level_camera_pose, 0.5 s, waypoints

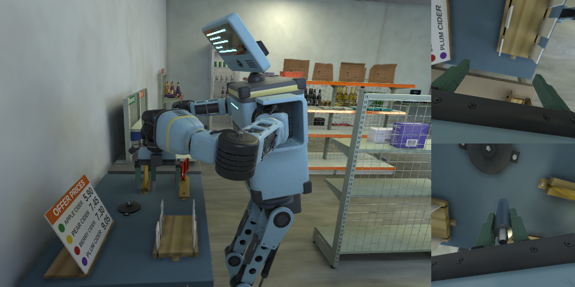R -270 490 1169, 0 100 1, -52 -1 85, 24. L -169 369 819, 1 100 0, 100 -1 8, 110. Base. Camera 619, 1 26 96, 100 -4 0
R433622542500600501448499585024 L458592455501600500600499508110 B500500500

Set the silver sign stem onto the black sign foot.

R412626528499600501448499585000
